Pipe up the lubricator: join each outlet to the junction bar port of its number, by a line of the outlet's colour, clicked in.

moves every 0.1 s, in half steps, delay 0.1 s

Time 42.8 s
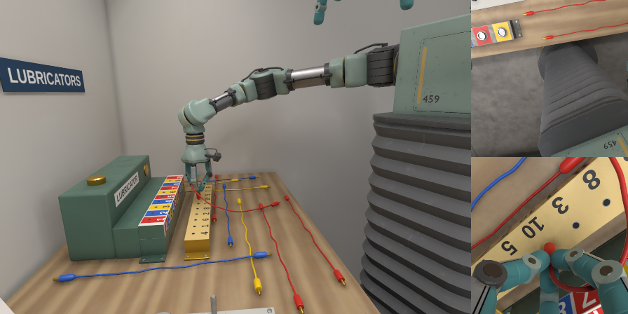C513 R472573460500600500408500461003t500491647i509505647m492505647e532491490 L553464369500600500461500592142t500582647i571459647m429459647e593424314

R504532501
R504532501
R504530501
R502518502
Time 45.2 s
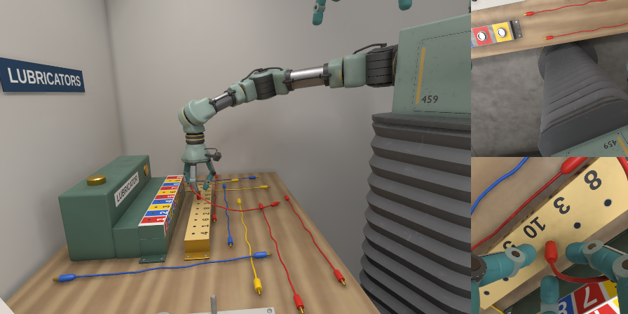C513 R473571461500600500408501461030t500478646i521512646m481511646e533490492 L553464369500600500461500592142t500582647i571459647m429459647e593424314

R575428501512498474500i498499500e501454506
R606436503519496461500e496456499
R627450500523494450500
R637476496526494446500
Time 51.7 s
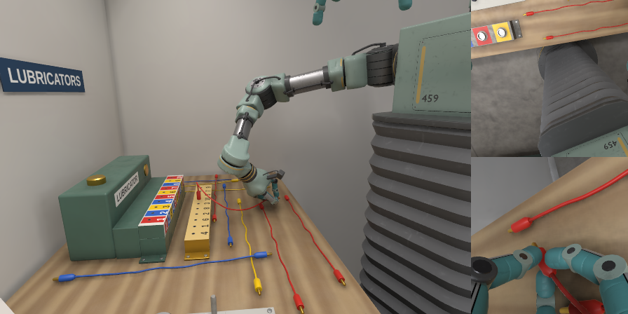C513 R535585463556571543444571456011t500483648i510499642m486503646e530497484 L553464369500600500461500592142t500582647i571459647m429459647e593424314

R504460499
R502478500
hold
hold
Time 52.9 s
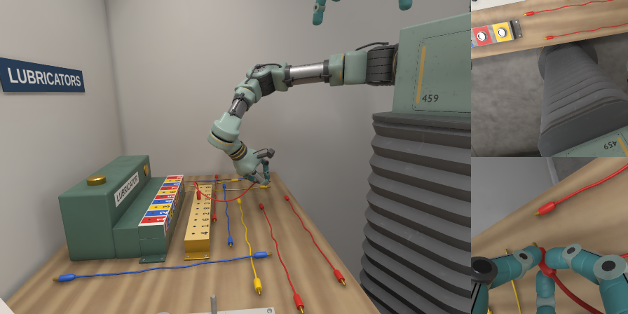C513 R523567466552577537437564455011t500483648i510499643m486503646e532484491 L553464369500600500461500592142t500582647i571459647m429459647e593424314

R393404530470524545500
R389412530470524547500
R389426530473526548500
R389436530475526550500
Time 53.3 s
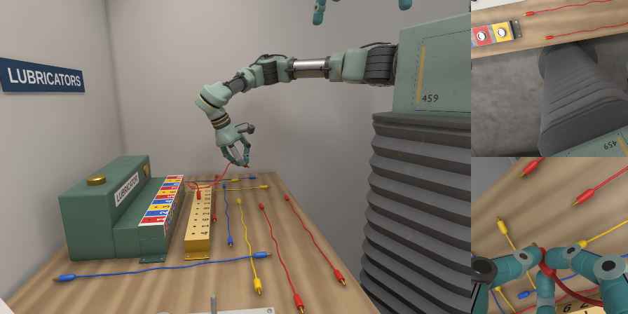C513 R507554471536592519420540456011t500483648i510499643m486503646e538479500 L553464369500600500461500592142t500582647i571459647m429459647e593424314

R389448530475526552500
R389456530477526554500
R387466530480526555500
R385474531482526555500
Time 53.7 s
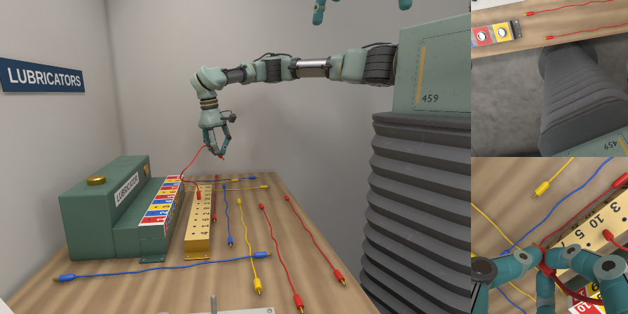C513 R487546476508600502406509467011t500483648i510499643m486503646e543477507 L553464369500600500461500592142t500582647i571459647m429459647e593424314

R381482529484526557500
R377488530486526557500
R377498528488524554500
R381510527491522550500
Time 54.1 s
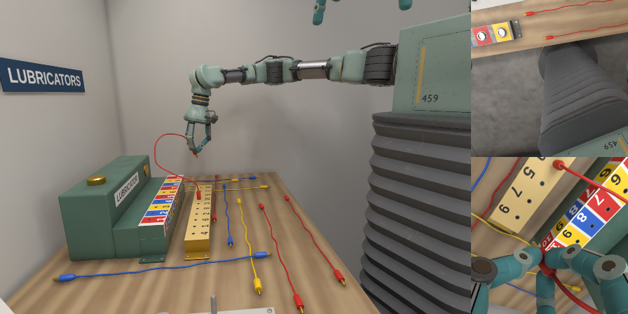C513 R462543482472596495405472484011t500483648i510499643m486503646e545480509 L553464369500600500461500592142t500582647i571459647m429459647e593424314

R398530523494518543500
R422546517495516537500
R455558511498512527500
R480560503499508518500
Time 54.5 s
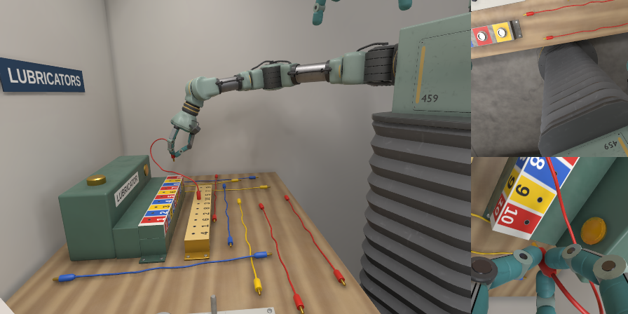C513 R446549487451587496413451494011t500483648i510499643m486503646e543485507 L553464369500600500461500592142t500582647i571459647m429459647e593424314

R498550498499504510500e495516491
R506538497e497512492
R506520497
hold
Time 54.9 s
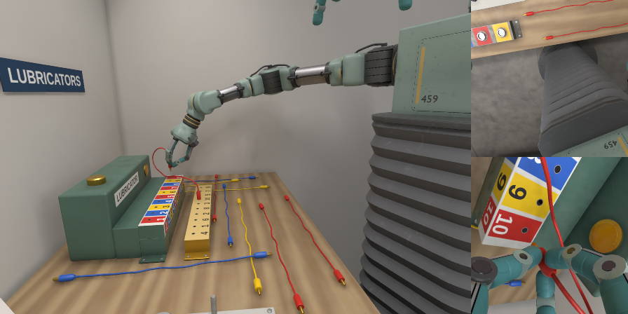C513 R445557487447585497415447496011t500483648i510499643m486503646e543487506 L553464369500600500461500592142t500582647i571459647m429459647e593424314

hold
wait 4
R506496497
hold
R506494499
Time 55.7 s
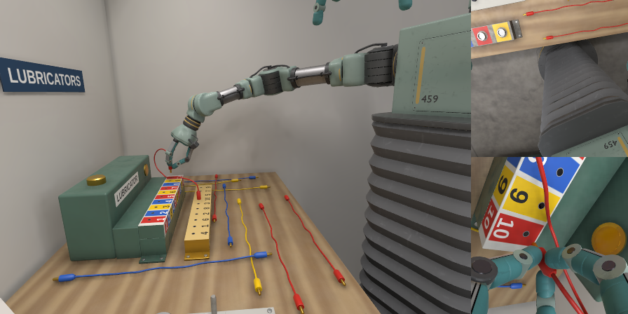C513 R445558487447585497415447496011t500483648i510499643m486503646e543488506 L553464369500600500461500592142t500582647i571459647m429459647e593424314

R506494499
hold
hold
R508508497498500500500
R509520495498500498500
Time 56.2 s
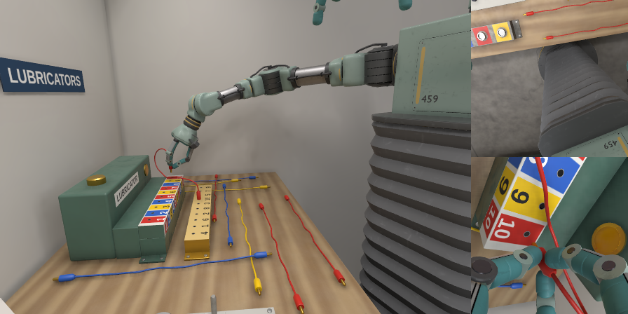C513 R446557487447585497415447496011t500483648i510499643m486503646e543488506 L553464369500600500461500592142t500582647i571459647m429459647e593424314

R508526497
R502520500
R498510502
R498506502
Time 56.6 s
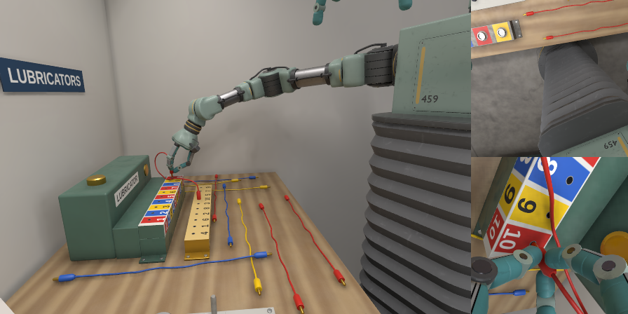C513 R446562487448585496415448496011t500483648i510499643m486503646e542489506 L553464369500600500461500592142t500582647i571459647m429459647e593424314

R500504500
R504504499
hold
Rt500499498
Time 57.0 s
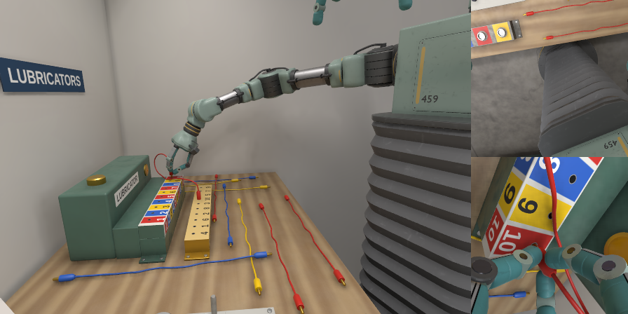C513 R445563487448585496415448497011t500483648i510499643m486503646e542490505 L553464369500600500461500592142t500582647i571459647m429459647e593424314

Rt500499497
Rt500498496
hold
Rt500500501
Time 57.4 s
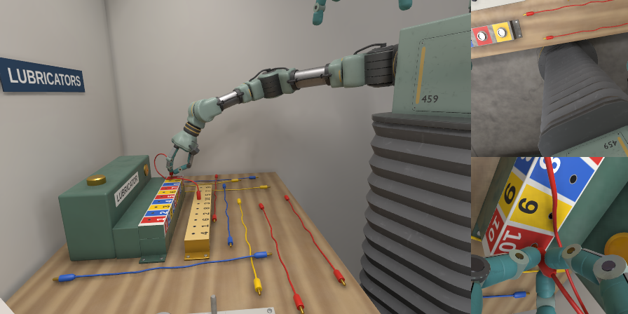C513 R445563487448585496415448497012t500482644i510499642m486503646e542490505 L553464369500600500461500592142t500582647i571459647m429459647e593424314

Rt500501502
R504500499
R504504499
R506508497
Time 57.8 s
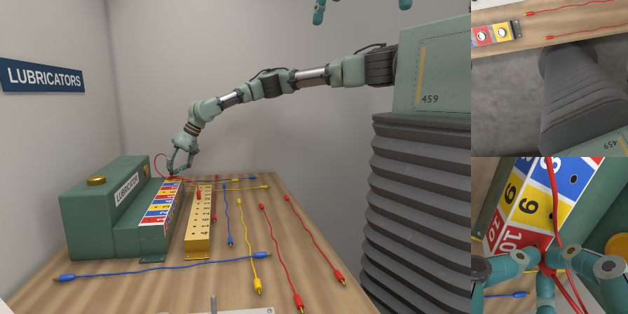C513 R445563487448585496415448497012t500482646i510499642m486503646e542490505 L553464369500600500461500592142t500582647i571459647m429459647e593424314

R506510497
R506508499
R506508499
hold
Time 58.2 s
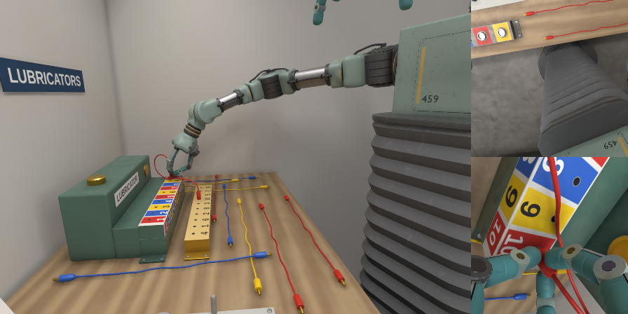C513 R445565487448585496415448497012t500482646i509499642m486504646e542491505 L553464369500600500461500592142t500582647i571459647m429459647e593424314

hold
hold
R504500499499500496500i488499494m515495492
R504496497501500494500i496500498m505498498
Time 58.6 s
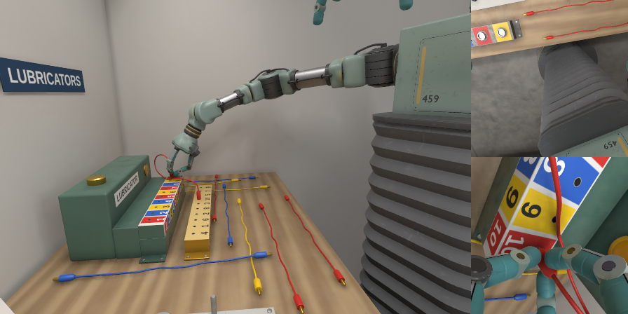C513 R446565487448585496415447497012t500482646i509499642m486504646e542491505 L553464369500600500461500592142t500582647i571459647m429459647e593424314

R502494498503500490500t500499500i501500500m499500500
R502494498504500483500t500497500i501501500m498501500
R500490500504500475500t500499500i501501500
R498486500504500469500
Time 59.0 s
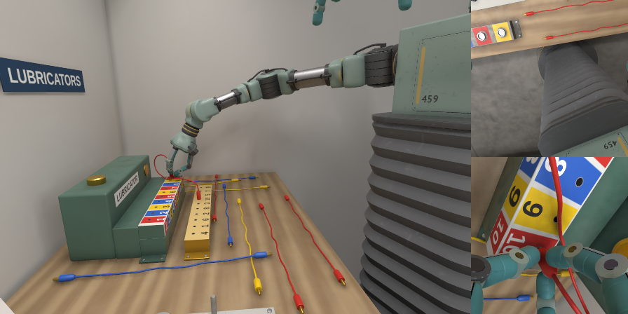C513 R446565487454589497411454496016t500481646i512499643m484505646e540491503 L553464369500600500461500592142t500582647i571459647m429459647e593424314

R496478503505500465500i500501500
R498474500505500465500
R502476498504500475500
hold
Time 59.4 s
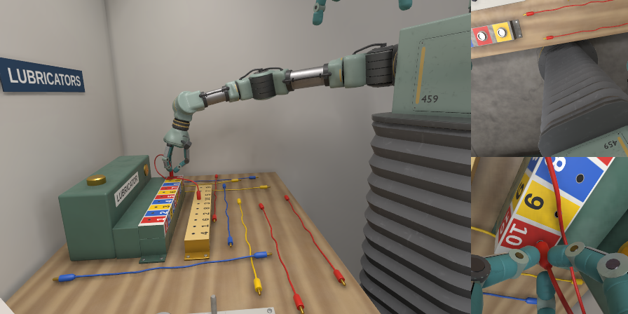C513 R445562488474597499404474495016t500481646i512500643m484505646e530491486 L553464369500600500461500592142t500582647i571459647m429459647e593424314

R508492499501500496500i503505502m498503500
Rt500499501i504507503m498504501
Ri504508503
Ri503505502m500503500
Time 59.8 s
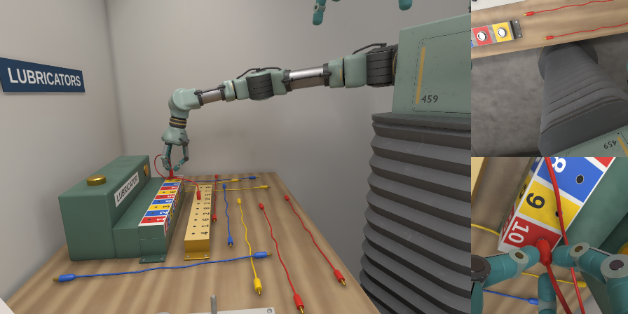C513 R445561488476597499403476495021t500480647i515506645m483508647e529491484 L553464369500600500461500592142t500582647i571459647m429459647e593424314

Ri502503501
Rm500501500
hold
hold
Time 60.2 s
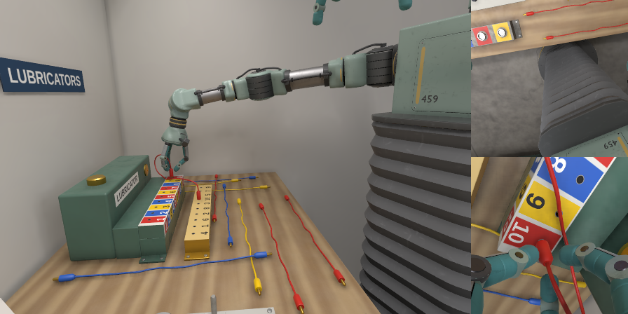C513 R445561488476597499403476495023t500480647i517509646m483510647e529491484 L553464369500600500461500592142t500582647i571459647m429459647e593424314

Ri500501500
hold
R508496497
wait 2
R508494499t500506499i497498500m504498500
R510494499
Rt500505500i497498500m504497500
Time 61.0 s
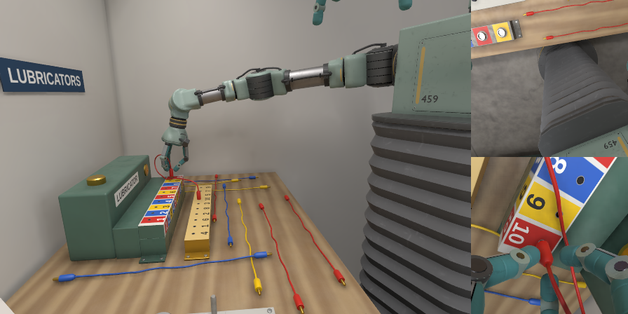C513 R445562488476597499403476495019t500483646i516509646m484509647e529491484 L553464369500600500461500592142t500582647i571459647m429459647e593424314

Rt500504500i496498500m504497500
Rt500504500m504497500
Rt500505500i496498500m505498500
Rt500499500i496498500m505498500
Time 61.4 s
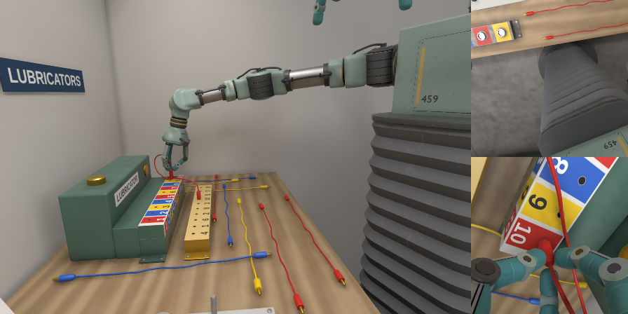C513 R445561488476597499403476495008t500489647i511507646m490506647e530491485 L553464369500600500461500592142t500582647i571459647m429459647e593424314

Ri496498500m505497500
R506498497i496498500m500500499
R506500497t500507497i493496496m508495495
R508508497
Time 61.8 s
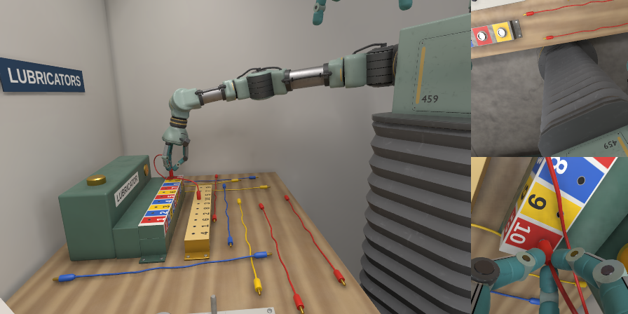C513 R445561487476597499403476495005t500488646i508505647m491504647e530491485 L553464369500600500461500592142t500582647i571459647m429459647e593424314

R508514499
R508520499
R506526499
R504528497
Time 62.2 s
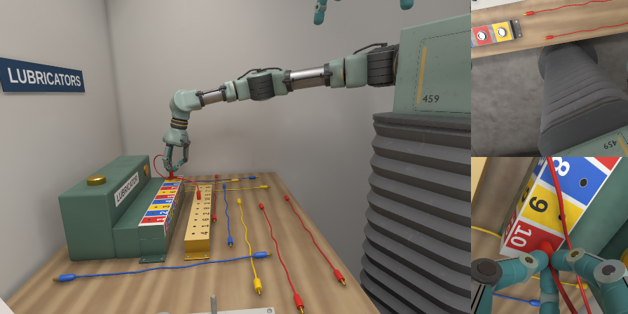C513 R446563488475597499403475495004t500490646i509505646m492505646e530492485 L553464369500600500461500592142t500582647i571459647m429459647e593424314

R504528497
hold
hold
R504514497
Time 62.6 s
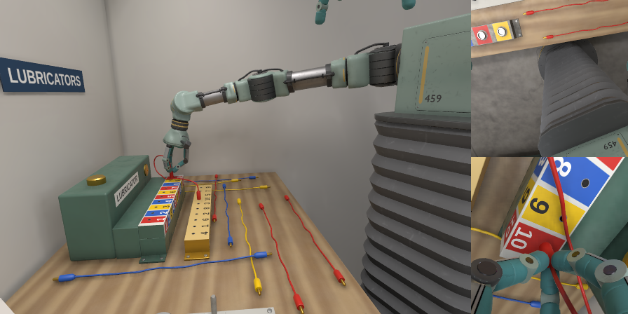C513 R446563488475597499403475496004t500491645i509506645m492506646e529494483 L554464369500600500461500592142t500582647i571459647m429459647e593424315

R504504499
R504496499
R504490497
R504490497
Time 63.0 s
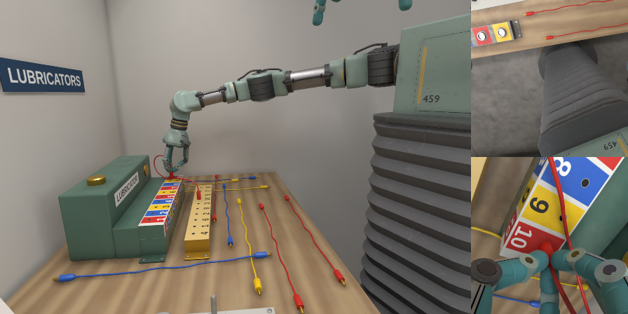C513 R445563488476597499403476495004t500490646i509505646m492505646e529492484 L552464369500600500461500592142t500582647i571459647m429459647e593424315

hold
R506492497
hold
hold
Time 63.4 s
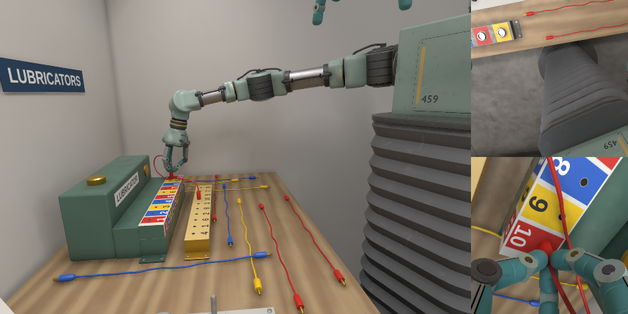C513 R445563488476597499403476495004t500489646i509505646m492504647e530492485 L553464369500600500461500592142t500582647i571459647m429459647e593424314

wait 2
Rt500503498i496498497m506497496
Rt500497499i501501499m499501498
Rt500491501i508505501m492505500
Rt500489501i510506501m489507501
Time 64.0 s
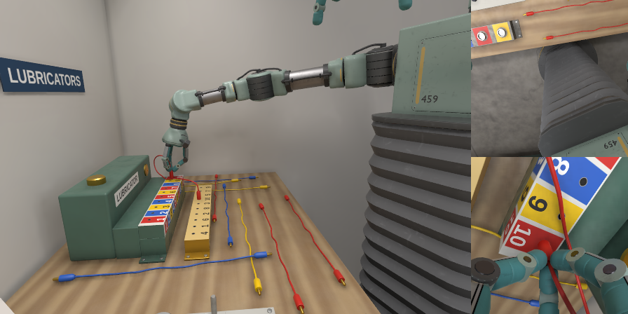C513 R445562488476597499403476495009t500486646i510506645m490505645e530492485 L553464369500600500461500592142t500582647i571459647m429459647e593424314

hold
hold
Rt500499500
hold
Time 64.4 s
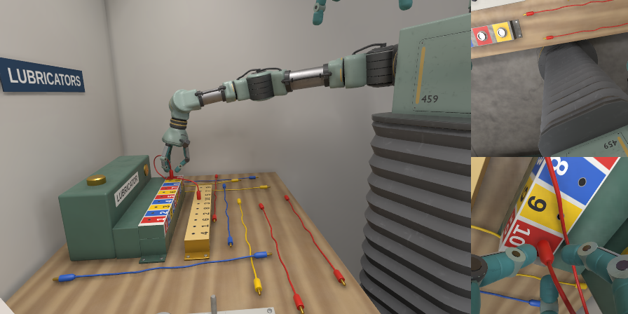C513 R445562487476597499403476495028t500478647i519510646m481511647e530492485 L553464369500600500461500592142t500582647i571459647m429459647e593424314

hold
R508494499
R510482497
R513462494500498500500
R526440486501492494500e504460516
R547422475502484486500e509450523
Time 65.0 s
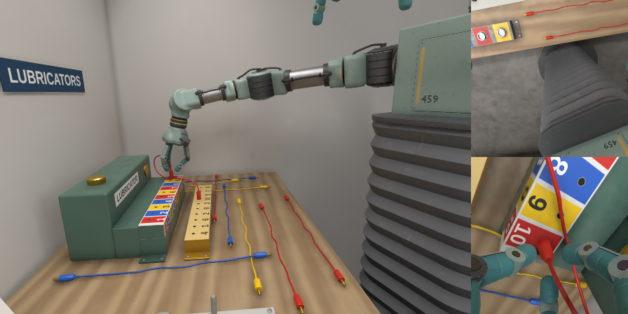C513 R446560487476597499403476495028t500478647i519510646m481511647e530491487 L553464369500600500461500592142t500582647i571459647m429459647e593424314

R569412460503472477500
R592410448506462471500
R606418438508454469500
R616432433512450468500
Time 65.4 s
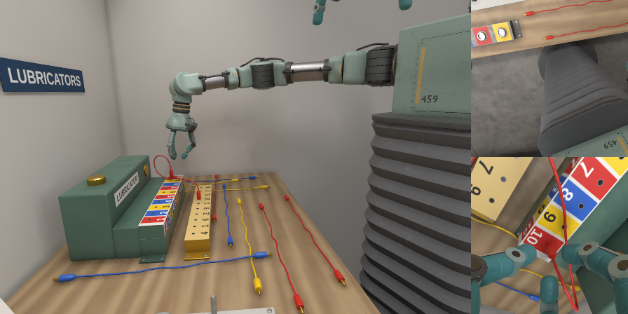C513 R457546480489599498403488478028t500478647i519510646m481511647e534479495 L553464369500600500461500592142t500582647i571459647m429459647e593424314

R621448430512446470500
R623464428514444472500
R625478427515442476500e507476507
R623490428515442478500
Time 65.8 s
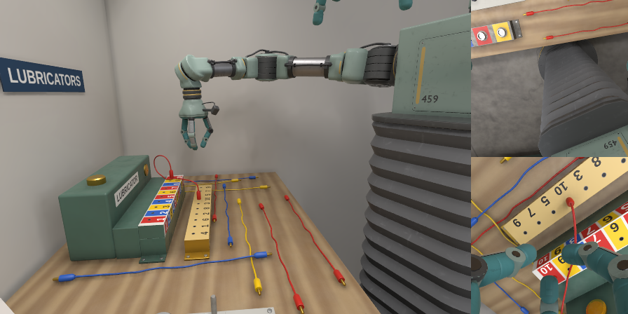C513 R477538468505600504414506450028t500478647i519511646m481511647e537475499 L553464369500600500461500592142t500582647i571459647m429459647e593424314

R623498428517442479500
R621506430519444479500
R617510431523444480500
R615518431525446480500
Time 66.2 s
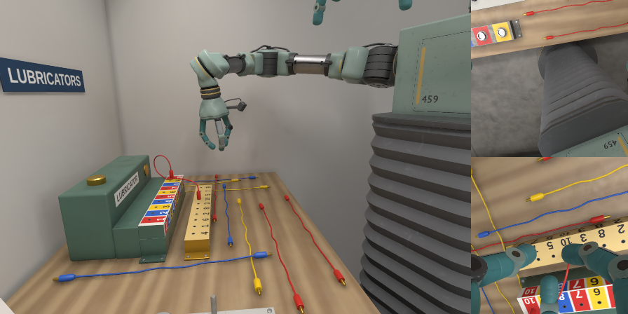C513 R497538457513598517437521426028t500478647i519511646m481511647e536472497 L553464369500600500461500592142t500582647i571459647m429459647e593424314

R610528436530448482500
R605544440532450483500
R594562452536452485500
R582582464540454486500
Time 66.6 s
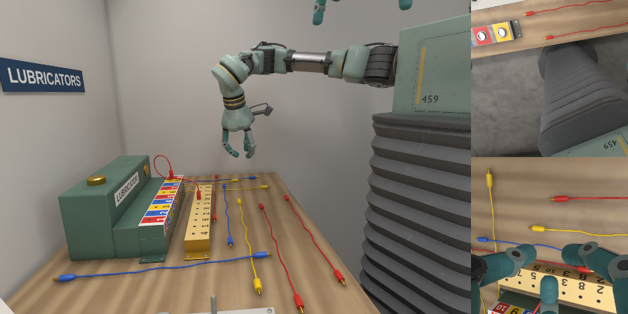C513 R514543446514591538465541416028t500478647i519511646m481511647e530471484 L553464369500600500461500592142t500582647i571459647m429459647e593424314

R563600477543456488500
R545612489545460491500
R528616500544464494500
R515610506540468496500
